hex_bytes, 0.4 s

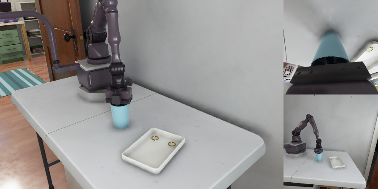R -97 445 845, 0 100 0, 98 0 -19, 16. Camera 1246, -1 40 92, 100 2 0

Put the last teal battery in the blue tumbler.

801804577800800800D39
